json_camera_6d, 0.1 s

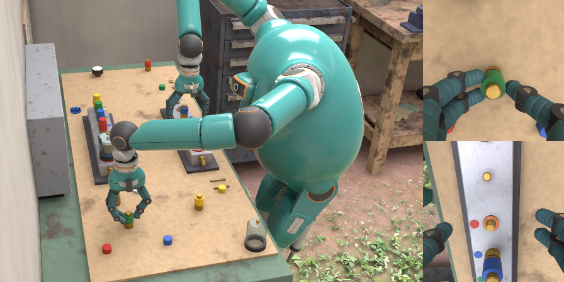R -74 -79 1799, -5 86 52, -96 10 -27, 90, tips 0 -54 146, 12 53 147, -12 53 147. L -212 188 1454, -4 85 52, 96 -11 25, 21, tips 0 21 146, 12 -18 147, -12 -16 147. Base. Camera 973, 5 -85 -52
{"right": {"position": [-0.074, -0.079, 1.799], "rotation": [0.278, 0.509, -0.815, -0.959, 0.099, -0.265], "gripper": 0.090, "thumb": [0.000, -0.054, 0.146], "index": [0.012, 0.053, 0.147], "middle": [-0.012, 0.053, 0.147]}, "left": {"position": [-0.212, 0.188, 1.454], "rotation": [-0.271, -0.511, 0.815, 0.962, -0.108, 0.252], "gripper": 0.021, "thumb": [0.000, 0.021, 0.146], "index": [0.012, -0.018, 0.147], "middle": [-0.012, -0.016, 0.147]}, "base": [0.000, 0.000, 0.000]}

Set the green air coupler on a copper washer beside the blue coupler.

{"right": {"position": [-0.095, -0.116, 1.847], "rotation": [0.281, 0.515, -0.810, -0.958, 0.106, -0.265], "gripper": 0.090, "thumb": [0.000, -0.054, 0.146], "index": [0.012, 0.053, 0.147], "middle": [-0.012, 0.053, 0.147]}, "left": {"position": [-0.212, 0.186, 1.452], "rotation": [-0.271, -0.512, 0.815, 0.962, -0.106, 0.253], "gripper": 0.005, "thumb": [0.000, 0.012, 0.143], "index": [0.012, -0.012, 0.145], "middle": [-0.012, -0.012, 0.145]}, "base": [0.000, 0.000, 0.000]}
